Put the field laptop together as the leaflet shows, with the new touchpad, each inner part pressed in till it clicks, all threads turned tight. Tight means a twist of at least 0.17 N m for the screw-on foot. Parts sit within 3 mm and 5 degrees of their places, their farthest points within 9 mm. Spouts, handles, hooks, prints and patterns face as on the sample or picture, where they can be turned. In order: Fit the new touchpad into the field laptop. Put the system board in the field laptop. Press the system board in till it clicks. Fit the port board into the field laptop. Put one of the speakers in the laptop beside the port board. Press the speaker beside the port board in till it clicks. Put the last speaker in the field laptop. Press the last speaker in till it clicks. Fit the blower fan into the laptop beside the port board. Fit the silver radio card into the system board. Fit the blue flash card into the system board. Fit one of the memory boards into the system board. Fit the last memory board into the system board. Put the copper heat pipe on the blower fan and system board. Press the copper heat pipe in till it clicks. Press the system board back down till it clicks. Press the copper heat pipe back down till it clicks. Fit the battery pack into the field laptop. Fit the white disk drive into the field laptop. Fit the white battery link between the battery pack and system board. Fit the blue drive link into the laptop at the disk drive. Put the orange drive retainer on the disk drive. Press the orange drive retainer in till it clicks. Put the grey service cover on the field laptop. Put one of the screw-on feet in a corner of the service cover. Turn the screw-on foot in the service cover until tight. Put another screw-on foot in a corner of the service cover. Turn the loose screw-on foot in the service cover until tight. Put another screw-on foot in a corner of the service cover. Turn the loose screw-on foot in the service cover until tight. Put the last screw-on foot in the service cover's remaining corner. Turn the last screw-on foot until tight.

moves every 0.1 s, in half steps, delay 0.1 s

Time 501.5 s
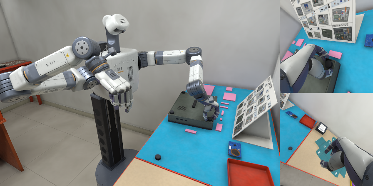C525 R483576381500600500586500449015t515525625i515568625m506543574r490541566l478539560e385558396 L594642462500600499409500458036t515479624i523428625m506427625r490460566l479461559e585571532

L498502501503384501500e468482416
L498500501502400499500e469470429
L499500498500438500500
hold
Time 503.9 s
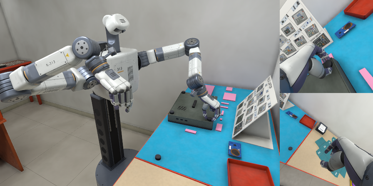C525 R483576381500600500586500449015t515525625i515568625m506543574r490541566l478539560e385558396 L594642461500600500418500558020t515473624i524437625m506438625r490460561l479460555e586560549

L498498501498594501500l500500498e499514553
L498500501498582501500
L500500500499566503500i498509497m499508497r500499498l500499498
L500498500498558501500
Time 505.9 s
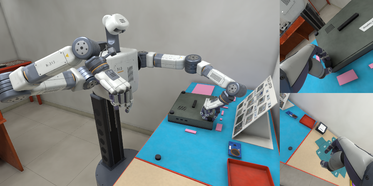C525 R483576381500600500586500449015t515525625i515568625m506543574r490541566l478539560e385558396 L594642462500600500583500445021t515473624i523437625m506438625r490457556l478458551e580579517

L501498502502576499500t501489498m500506498
L501498502502534499500t501490498i499506499m500505498
hold
hold
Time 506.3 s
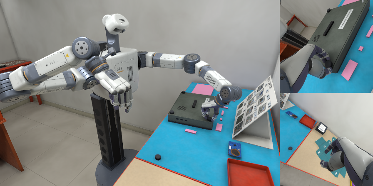C525 R483576381500600500586500449015t515525625i515568625m506543574r490541566l478539560e385558396 L594642462500600500552500415021t515474624i523437625m506438625r490457556l478458551e577577511

hold
Lt500495499i500503499m500502499
L500500500500498500500t501500500i500500499m500501500
L500500500500496500500t500502500i500498500m500498500
L500500500500488500500t500504500i500496500m500496500
L500500500500452500500t500507500i500490500m500490500r500501502l500501501
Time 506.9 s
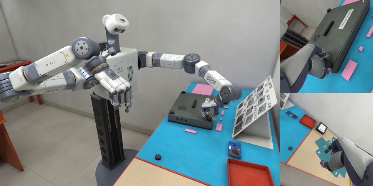C525 R483576381500600500586500449015t515525625i515568625m506543574r490541566l478539560e385558396 L594642462500600500553500415023t515475624i524436625m506437625r490457556l478458551e577577511

L500500500500412500500t500505500i500492500r500504504l501503503e514512533
L500500500498388501500t501501500r500501505l500501504
L502500499498382501500r500501503l500501503e533502575
L500500500500380500500m501500500r500499505l500499504
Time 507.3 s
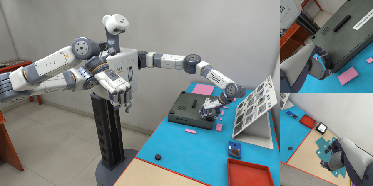C525 R483576381500600500586500449015t515525625i515568625m506543574r490541566l478539560e385558396 L594642462501600500590500457037t515480624i524428625m506428625r490459560l478460554e582579520

L500498500500378500500t500499500l501501504
L499498498498378501500l501501504e532496619
L501500497498380501500r500500502
L499500498498380501500e515482620
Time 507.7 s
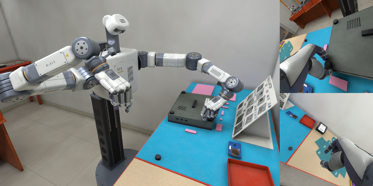C525 R483576381500600500586500449015t515525625i515568625m506543574r490541566l478539560e385558396 L594642462501600501597499525036t515479624i524428625m507428625r490459564l479461558e586579535

L500500500497380499500r500501501
L500498500497388499500r500501501e500464594
L500498500497398499500
L499498498498410501500e493442540
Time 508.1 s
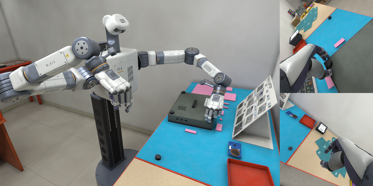C525 R483576381500600500586500449015t515525625i515568625m506543574r490541566l478539560e385558396 L594642462500600501551499586036t515479624i524428625m507428625r490459566l479461559e588574556

L497500499498422501500
L497500499498430501500
L498500501500436500500e492450492
L498500501501440502500e497480497
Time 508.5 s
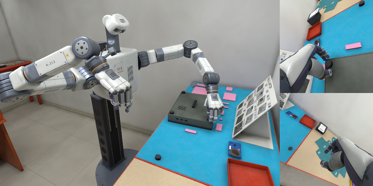C525 R483576381500600500586500449015t515525625i515568625m506543574r490541566l478539560e385558396 L594642461500600500494500600036t515479624i524428625m507428625r490460566l479461559e586561560

L500500500501436502500e503522507
L502500499500428500500e506538504
L504500498499414498500e508550488
L502500499499398498500
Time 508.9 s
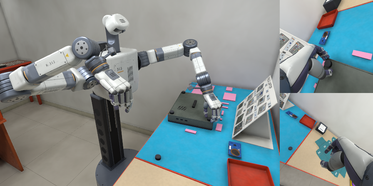C525 R483576381500600500586500449015t515525625i515568625m506543574r490541566l478539560e385558396 L594642462499600501452499588036t515479624i524427625m507428625r490460566l479461559e587566560

L502500499499412498500
L502498499499450498500
L502500499
hold
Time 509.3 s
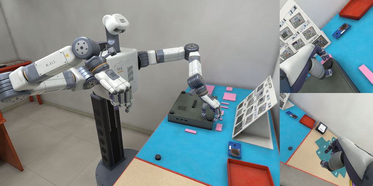C525 R483576381500600500586500449015t515525625i515568625m506543574r490541566l478539560e385558396 L594642461500600499418500557036t515479624i524428625m507428625r490460566l479461559e588569555

hold
Lt500495500i500505500m500505500
L500502500501502502500
Lt500495500i500505500m500505500
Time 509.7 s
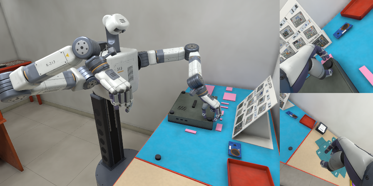C525 R483576381500600500586500449015t515525625i515568625m506543574r490541566l478539560e385558396 L594642461500600499417500556032t515477624i524430625m507430625r490460566l479461559e588569555

L501500502500502500500t500496500i500505500m500505500
L500500500500502500500t500501500i500501500m500505500
L500500500500508500500t500501500i500499500m500505500
L502500499500530500500t500496499i500502499m500502499
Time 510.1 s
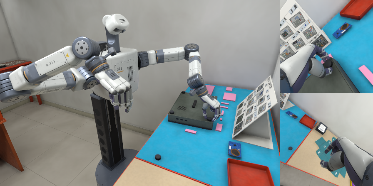C525 R483576381500600500586500449015t515525625i515568625m506543574r490541566l478539560e385558396 L594642462500600500418500557024t515474625i524434626m507435625r490460566l479461559e588569555

L500502500500554500500t501487497i499507498m499505498r500500498l500499498
L500502500500572500500t501479494i499511497m499508496r500500497l501500497
L500500500500580500500t501478493i499510497m499509496l501500497e496490530
L500500500500578500500t500484496i499508498m500507497r500500497l501500497
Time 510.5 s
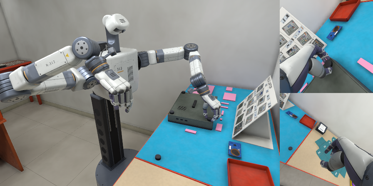C525 R483576381500600500586500449015t515525625i515568625m506543574r490541566l478539560e385558396 L594642462499600500438499579021t516472624i523435625m506437625r490460564l479461558e587569560

L500500500498570501500t500484495i499509498m500507497r500500497
L500498500497560499500t500485496i499508498l500500498
L500498500497554499500r500500497l500500498
L499500498500550500500t499485496l500500498
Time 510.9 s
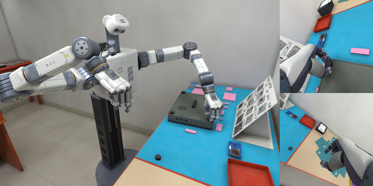C525 R483576381500600500586500449015t515525625i515568625m506543574r490541566l478539560e385558396 L594642462499600500481500598020t516472624i524436625m506437625r490460561l479461555e587568564

L499500498500550500500
L500500500500552500500r500499498l500499498
L500500500500552500500e503526486
L500500500500552500500
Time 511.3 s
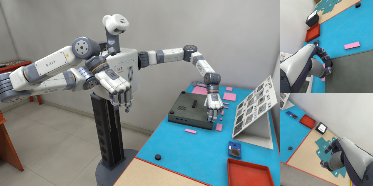C525 R483576381500600500586500449015t515525625i515568625m506543574r490541566l478539560e385558396 L594642461499600500514500599020t516472624i524436625m506437625r490460558l479460553e587573563

L498500501499552498500i498508498r499499499l500499499
L498500501499550498500
L500500500500550500500e503514462
L500500500500550500500m500507498r500499499l500499500
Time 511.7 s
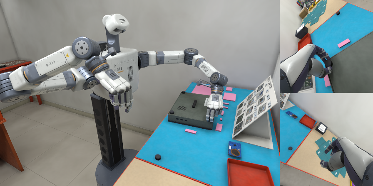C525 R483576381500600500586500449015t515525625i515568625m506543574r490541566l478539560e385558396 L594642461500600500546500589020t516472624i524436625m506437625r490459557l478459551e588578558

L500500500500550500500
L498500501500550500500
L498500501500550500500
L498500501500550500500e497504449
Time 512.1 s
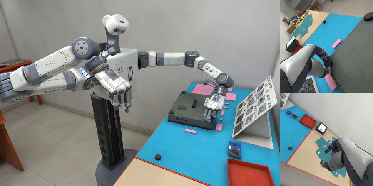C525 R483576381500600500586500449015t515525625i515568625m506543574r490541566l478539560e385558396 L594642461500600500572500569020t516472624i523435625m506437625r490458556l478458551e588580551

L498500501500550500500
L498500501500550500500t499483495i499510497m500508497r500499499
L499500503500550500500t499480493i499511496m500508496
L499500503502552499500t499478493i499512496m500509496
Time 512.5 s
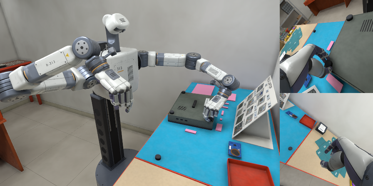C525 R483576381500600500586500449015t515525625i515568625m506543574r490541566l478539560e385558396 L594642461500600500591500542020t516472624i523436625m506437625r490458556l478458551e587581541

L499500503502550499500
L499500503500550500500t498478493e489496446
L499500503500548500500
L499500503500538500500
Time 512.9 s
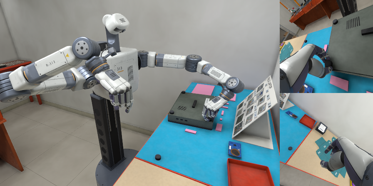C525 R483576381500600500586500449015t515525625i515568625m506543574r490541566l478539560e385558396 L594642461500600500600500509019t516471624i524436625m505438625r490457556l478458551e585582531

L499500503502528499500
L499500503502520499500
L501500502502518499500
L501500502500516500500
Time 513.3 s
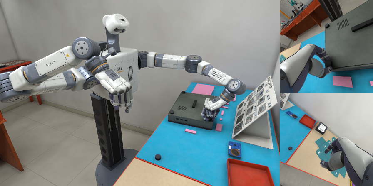C525 R483576381500600500586500449015t515525625i515568625m506543574r490541566l478539560e385558396 L594642461500600500599500488019t516472624i524437625m505438625r490457556l478458551e583582525

L499500503500518500500
L499500503499528498500
L501500502500538500500
L499500503500536500500
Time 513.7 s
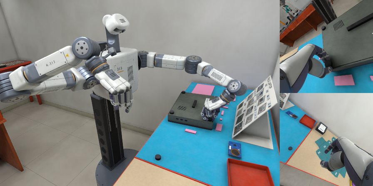C525 R483576381500600500586500449015t515525625i515568625m506543574r490541566l478539560e385558396 L594642461500600500597500476019t516472624i524437625m505438625r490457556l478458551e582582522

L500500500500486500500
hold
L501498502500478500500
hold
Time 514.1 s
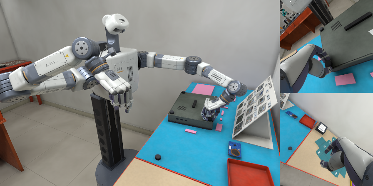C525 R483576381500600500586500449015t515525625i515568625m506543574r490541566l478539560e385558396 L594642461500600500597500474019t514471624i524437625m505437625r490457556l478458551e582582522

hold
L498498501500506500500t501476492i497512496m501510496
L498498501500514500500t500479493i498511496m501509496
L500500500500526500500t501477492i498512496m500510496
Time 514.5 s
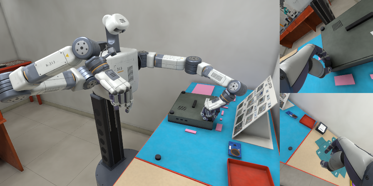C525 R483576381500600500586500449015t515525625i515568625m506543574r490541566l478539560e385558396 L594642462500600500596500473020t514472624i524437625m506437625r490457556l478458551e582582521

L500500500500536500500t501475491e488490473
L500498500500542500500
L501498502500540500500t498475491i498513495
L501500502500528500500
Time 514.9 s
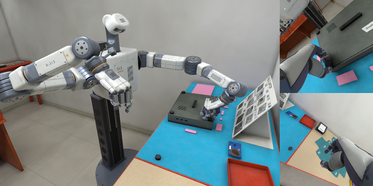C525 R483576381500600500586500449015t515525625i515568625m506543574r490541566l478539560e385558396 L594642461500600500588500452019t517471624i524436625m506438625r490457556l478458551e580581516

hold
hold
hold
L501498502500496500500t497482494i498510497m500507497
